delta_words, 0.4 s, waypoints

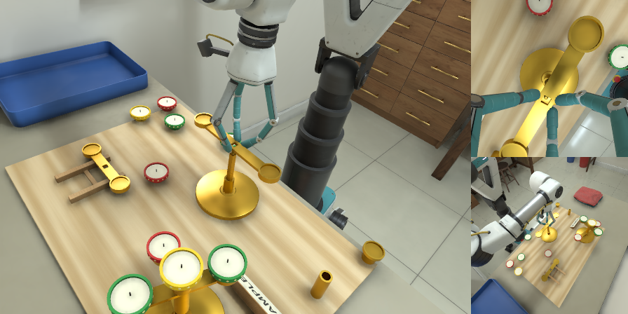R 49 416 499, -3 100 -2, 75 4 66, 18, tips 0 -20 199, 9 10 197, -9 10 197. Base. Camera 572, 7 67 74, 99 -11 0

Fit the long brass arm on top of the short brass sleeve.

R left 1 down 23 cw 1 tipleft 1 close 15t500512496i496493498m503492498 B500500500
